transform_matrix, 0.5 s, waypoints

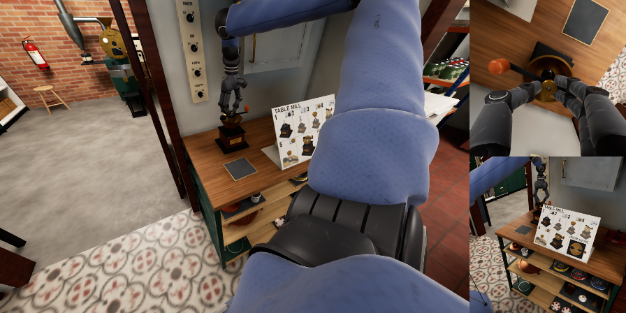R 677 -627 217, 1 1 -100, -4 100 1, 21, tips 0 -22 176, 15 21 177, -15 21 178. Base. Head -46 40. Camera 114 -69 577, 53 -55 -65, -72 -70 0
matrix: -0.999 -0.037 0.010 0.677 -0.037 0.999 0.007 -0.627 -0.010 0.007 -1.000 0.217; gripper: 0.021; thumb: 0.000 -0.022 0.176; index: 0.015 0.021 0.177; middle: -0.015 0.021 0.178
base: 0.000 0.000 0.000
head: -0.802 0.697

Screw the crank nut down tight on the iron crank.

matrix: -0.603 0.797 0.006 0.674 0.797 0.603 0.012 -0.624 0.006 0.012 -1.000 0.215; gripper: 0.006; thumb: 0.000 -0.009 0.171; index: 0.015 0.013 0.175; middle: -0.015 0.011 0.175
